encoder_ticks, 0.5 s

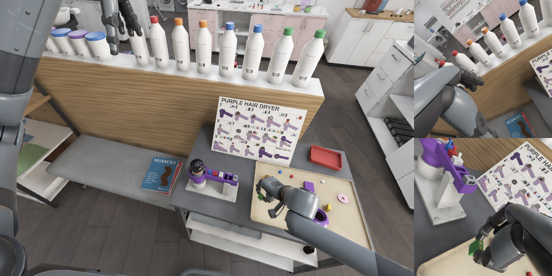R joints 4 60 -54 114 5 -35 52, 448 -192 933, 4 3 -100, 92 39 5, 6, tips 16 31 123, 25 62 125, 6 45 63, -13 42 57. L joints 59 59 -12 113 64 -112 44, 562 250 1471, 0 0 -100, -100 0 0, 96, tips 17 13 122, 29 -106 123, 6 -107 125, -18 -107 121. Torso joints 872. Base. Camera 129 8 1624, 66 7 -75, 10 -99 0
2088,2733,1439,3343,2108,1655,2639,6,16,31,123,25,62,125,6,45,63,-13,42,57,2722,2714,1915,3337,2774,772,2543,96,17,13,122,29,-106,123,6,-107,125,-18,-107,121,872,0,0,2048

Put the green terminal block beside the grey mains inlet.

2079,2629,1492,3445,2028,1356,2790,0,17,39,121,24,54,122,6,45,64,-13,41,57,2723,2714,1915,3336,2774,772,2543,96,17,13,122,29,-106,123,6,-107,125,-18,-107,121,872,0,0,2048
